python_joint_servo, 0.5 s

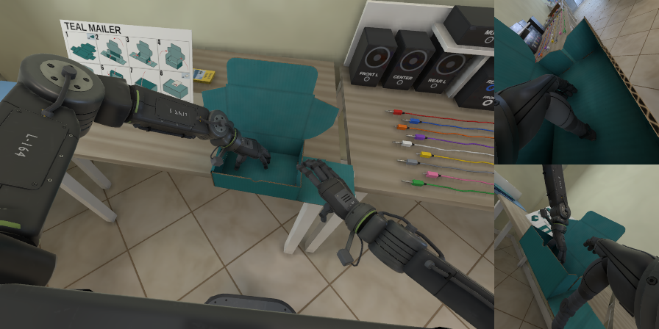R joints -11 56 -29 133 -1 -17 43, 392 -119 901, 46 40 -79, 64 47 61, 81, tips 12 -31 89, 18 110 89, 3 111 91, -11 111 88, -26 105 71. L joints 89 21 -131 80 -34 19 115, 514 30 814, 0 -2 -100, -18 98 -2, 77, tips 13 5 105, 17 -84 105, 3 -84 105, -11 -84 102, -23 -84 88. Torso joints 739. Base. Head 5 55. Camera 118 7 1398, 57 5 -82, 9 -100 0
right.servo_j([-0.198, 0.972, -0.507, 2.324, -0.014, -0.301, 0.744])
right.gripper.move(0.081)
right.move_thumb(0.012, -0.031, 0.089)
right.move_index(0.018, 0.110, 0.089)
right.move_middle(0.003, 0.111, 0.091)
right.move_ring(-0.011, 0.111, 0.088)
right.move_little(-0.026, 0.105, 0.071)
left.servo_j([1.557, 0.367, -2.294, 1.398, -0.596, 0.334, 2.007])
left.gripper.move(0.077)
left.move_thumb(0.013, 0.005, 0.105)
left.move_index(0.017, -0.084, 0.105)
left.move_middle(0.003, -0.084, 0.105)
left.move_ring(-0.011, -0.084, 0.102)
left.move_little(-0.023, -0.084, 0.088)
torso.move(0.739)
base.move(0.000, 0.000, 0.000)
head.move(0.091, 0.968)

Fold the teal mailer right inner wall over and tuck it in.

right.servo_j([-0.656, 0.469, -0.119, 2.197, -0.277, 0.161, 0.688])
right.move_thumb(0.012, -0.032, 0.089)
right.move_index(0.018, 0.110, 0.090)
right.move_middle(0.003, 0.111, 0.090)
right.move_little(-0.026, 0.105, 0.070)
left.servo_j([1.526, 0.346, -2.297, 1.356, -0.594, 0.348, 2.003])
left.gripper.move(0.074)
left.move_thumb(0.013, -0.002, 0.106)
left.move_middle(0.001, -0.092, 0.107)
left.move_ring(-0.011, -0.085, 0.102)
left.move_little(-0.023, -0.085, 0.088)
torso.move(0.738)
